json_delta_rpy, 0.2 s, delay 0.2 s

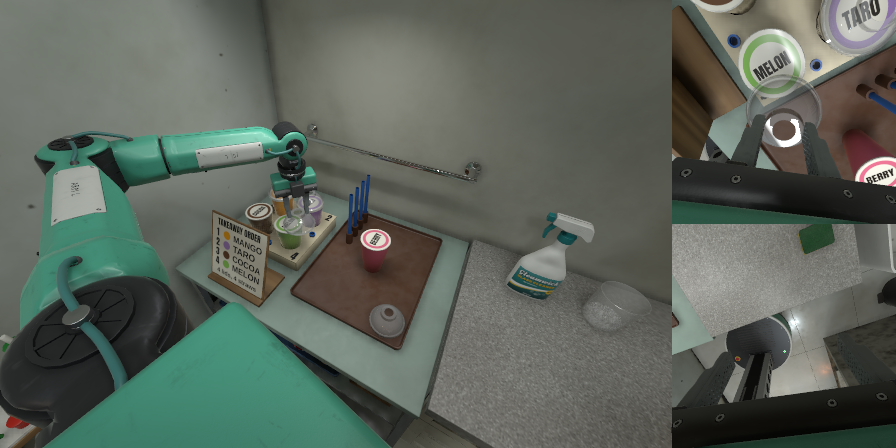R 489 -307 450, 0 0 -100, 0 -100 0, 110. L 499 518 208, 0 -1 -100, 87 -49 0, 40. Base. Head 40 42. Camera 118 55 692, 57 48 -67, 64 -77 0

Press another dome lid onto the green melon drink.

{"left": {"position": {"x": 0.0, "y": 14.3, "z": -3.6}, "rotation": {"roll": -0.1, "pitch": -0.3, "yaw": 0.0}, "grip": 0.33}}
